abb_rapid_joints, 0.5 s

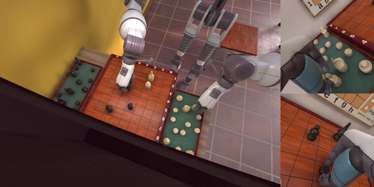R joints 29 34 -30 108 17 -75 38, 659 -214 53, 0 1 -100, 100 -5 0, 12, tips 23 34 154, 23 78 155, 9 54 86. L joints 44 53 -62 124 20 -73 64, 552 170 75, 0 0 -100, -100 5 0, 13, tips 22 -34 154, 23 -82 155, 9 -54 92. Torso joints 554. Base. Camera 890 30 754, -31 -21 -93, -53 85 -1
T_ROB_R: MoveAbsJ [28.7,34.1,-29.7,107.7,17.3,-74.9,38.4], vmax, fine, tool0;
T_ROB_R: g_MoveTo 12.0;
T_ROB_R: Set_thumb [22.6,33.7,154.0];
T_ROB_R: Set_index [23.3,78.0,155.3];
T_ROB_R: Set_middle [9.1,54.2,85.7];
T_ROB_L: MoveAbsJ [44.2,52.9,-62.1,123.5,20.4,-72.6,64.4], vmax, fine, tool0;
T_ROB_L: g_MoveTo 13.2;
T_ROB_L: Set_thumb [21.6,-34.5,153.7];
T_ROB_L: Set_index [23.2,-81.8,155.0];
T_ROB_L: Set_middle [8.6,-54.3,92.5];
Set_torso [554.0];
Set_base [0.0,0.0,0.0];

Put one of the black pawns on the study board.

T_ROB_R: MoveAbsJ [28.6,34.1,-29.7,107.7,17.1,-74.7,38.4], vmax, fine, tool0;
T_ROB_R: g_MoveTo 0.0;
T_ROB_R: Set_thumb [22.6,38.6,153.1];
T_ROB_R: Set_index [24.2,73.3,153.9];
T_ROB_R: Set_middle [9.0,54.2,85.5];
T_ROB_L: MoveAbsJ [44.0,52.8,-62.2,123.3,20.0,-72.2,64.5], vmax, fine, tool0;
T_ROB_L: g_MoveTo 13.0;
T_ROB_L: Set_thumb [21.4,-34.3,153.7];
T_ROB_L: Set_index [23.1,-82.2,155.1];
T_ROB_L: Set_middle [8.6,-53.8,92.1];
Set_base [-0.1,-0.1,0.0];
